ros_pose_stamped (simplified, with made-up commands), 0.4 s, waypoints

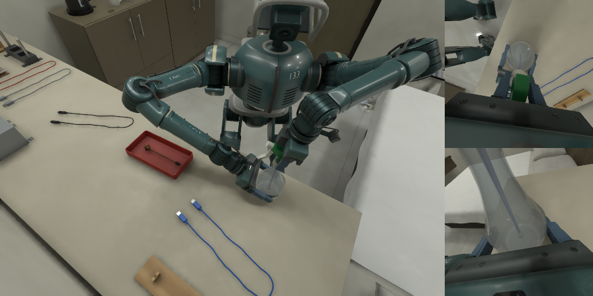R 423 4 36, 24 85 -47, 96 -27 -1, 91. L 422 3 179, -5 -16 -99, 98 -18 -2, 33. Base. Camera 815 -160 704, -63 -1 -77, -5 100 3
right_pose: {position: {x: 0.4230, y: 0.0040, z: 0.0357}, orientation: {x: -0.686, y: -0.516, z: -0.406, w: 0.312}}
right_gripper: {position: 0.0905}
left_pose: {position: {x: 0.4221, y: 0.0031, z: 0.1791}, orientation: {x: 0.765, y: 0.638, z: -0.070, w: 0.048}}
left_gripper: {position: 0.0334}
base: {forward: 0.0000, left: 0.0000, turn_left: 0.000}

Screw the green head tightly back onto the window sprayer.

right_pose: {position: {x: 0.4232, y: 0.0043, z: 0.0356}, orientation: {x: -0.686, y: -0.516, z: -0.407, w: 0.312}}
right_gripper: {position: 0.0847}
left_pose: {position: {x: 0.4209, y: -0.0016, z: 0.1759}, orientation: {x: 0.766, y: 0.640, z: -0.056, w: 0.035}}
left_gripper: {position: 0.0003}
base: {forward: -0.0001, left: 0.0001, turn_left: 0.000}
